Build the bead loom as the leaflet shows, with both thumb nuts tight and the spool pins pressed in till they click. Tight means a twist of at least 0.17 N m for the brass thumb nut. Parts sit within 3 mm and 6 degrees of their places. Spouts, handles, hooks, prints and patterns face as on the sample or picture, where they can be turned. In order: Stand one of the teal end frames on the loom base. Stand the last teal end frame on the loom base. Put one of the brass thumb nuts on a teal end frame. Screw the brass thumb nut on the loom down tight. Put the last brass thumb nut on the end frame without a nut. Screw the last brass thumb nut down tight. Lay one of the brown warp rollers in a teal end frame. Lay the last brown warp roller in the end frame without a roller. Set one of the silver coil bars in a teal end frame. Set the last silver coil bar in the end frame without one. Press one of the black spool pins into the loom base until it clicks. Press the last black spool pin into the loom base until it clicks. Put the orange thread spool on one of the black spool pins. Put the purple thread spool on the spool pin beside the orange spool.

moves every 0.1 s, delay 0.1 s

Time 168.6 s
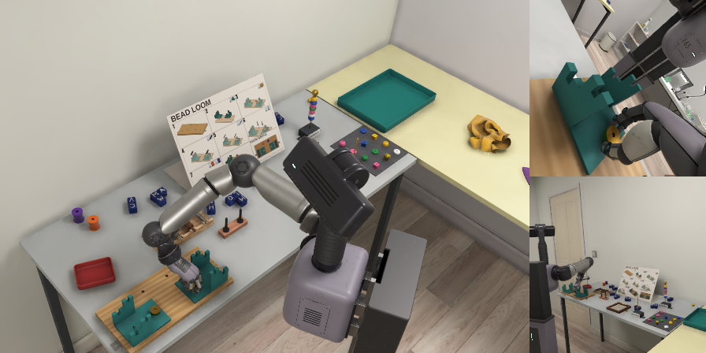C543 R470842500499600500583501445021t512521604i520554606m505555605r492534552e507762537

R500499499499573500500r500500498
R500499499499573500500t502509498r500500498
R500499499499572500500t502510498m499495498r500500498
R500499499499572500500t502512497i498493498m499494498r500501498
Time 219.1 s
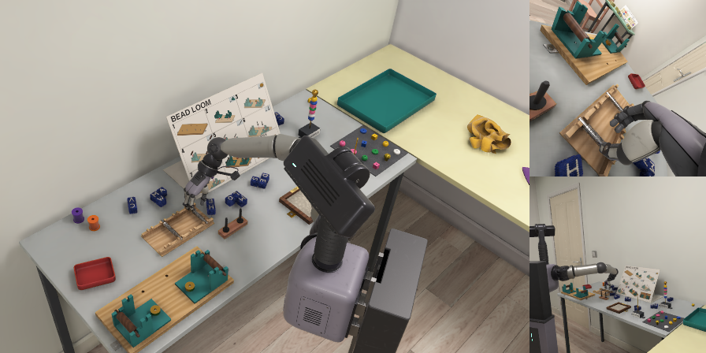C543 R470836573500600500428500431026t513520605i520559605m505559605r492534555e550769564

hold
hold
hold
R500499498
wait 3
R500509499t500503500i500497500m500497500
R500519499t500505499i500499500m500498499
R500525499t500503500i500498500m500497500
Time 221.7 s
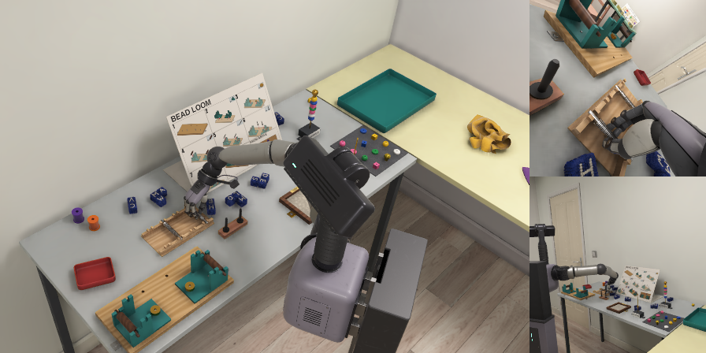C543 R470845573500600500428500431010t513527605i521549607m506550606r492534556e547772564

Rt501512496i499494498
R501495498t501512496i499493498m500495498
R500487497r500500498
R500474493501500498500r500500498
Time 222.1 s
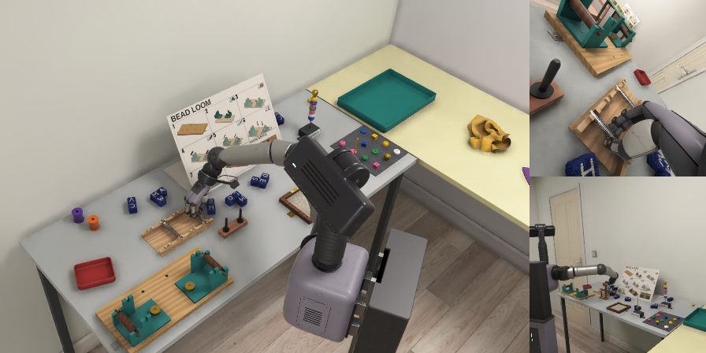C543 R470845573500600500428500431008t512529604i520549606m505550605r492534553e547772564

R501460486504500496500r500500498
R502449478506500493500
R503444470507500492500m499494498r500500498
R504447462508500491500e511474498
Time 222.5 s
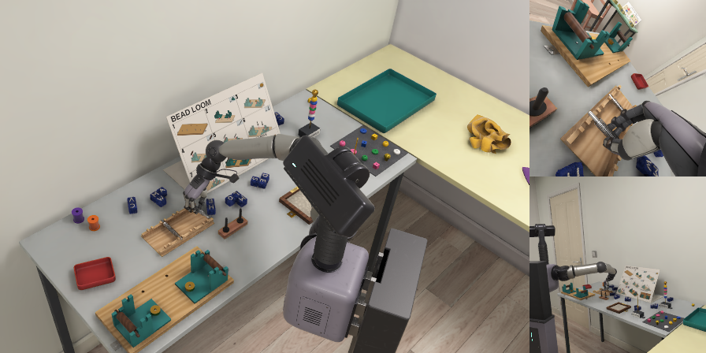C543 R470834570503600503428505431008t512529604i521549606m506550605r492534551e550766564

R505455454508500491500
R506467446509500490500r500501498
R506479439508500490500
R507489435508500491500
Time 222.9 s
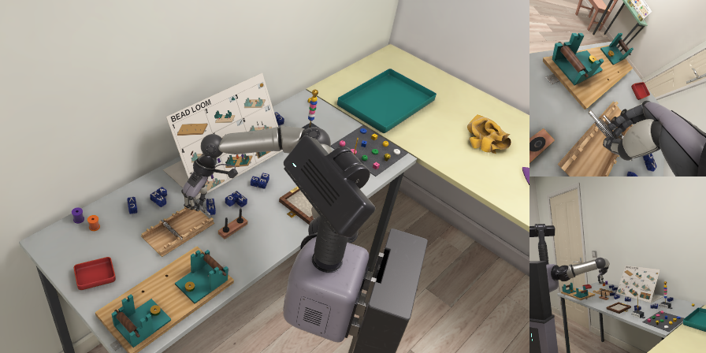C543 R473819557513598512429518432008t512528604i521549606m505550605r492534549e554758564

R507496433508500491500
R508499432507500491500t502511497r500501499
R507500432507500491500e472477486
R507502433507500491500
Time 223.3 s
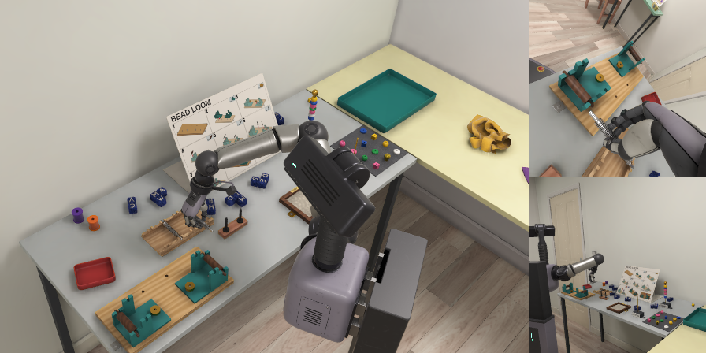C543 R476816536523595522432532434008t512528604i521549606m505550605r492535547e550750561

R507506435507500492500
R506511443507500492500
R505516458506500494500
R503517473504500495500
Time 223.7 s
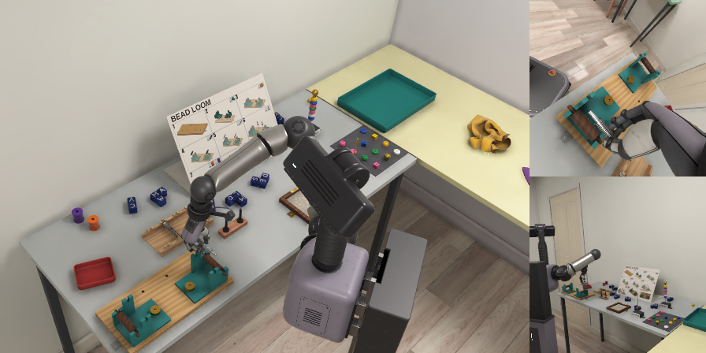C543 R479818516531590530435544438008t513528605i521549606m505549605r492536547e538742554

R502512487
R501506494
hold
hold
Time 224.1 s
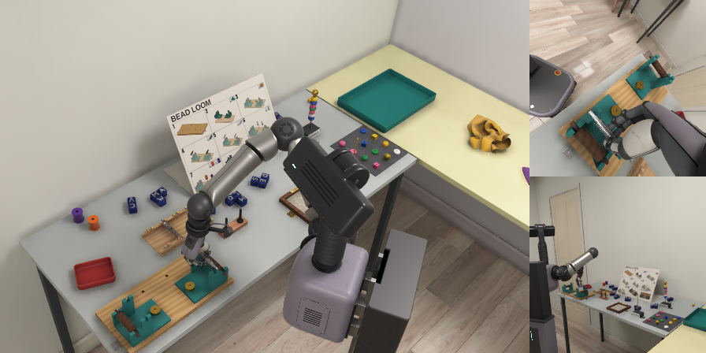C543 R480822509535587534437549439008t513528605i521549606m505549605r492536547e532740549

hold
R499503498
R499506497
R499509497
R500509497
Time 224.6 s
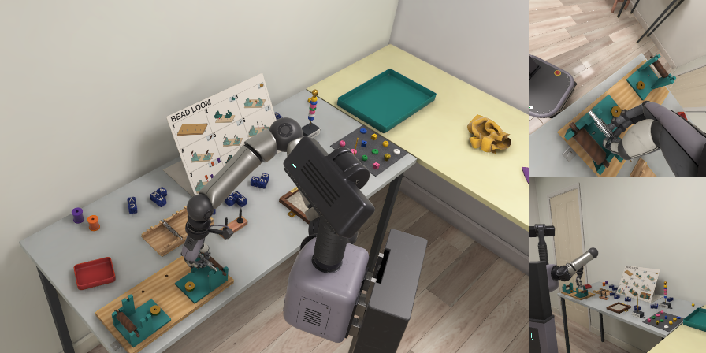C543 R480824509535588533437548439008t513528605i521549606m505549605r492536547e531740549

R500510498e496507502
R500510499e496508502
R500508499e498506502
R500504499500499500500e499503501
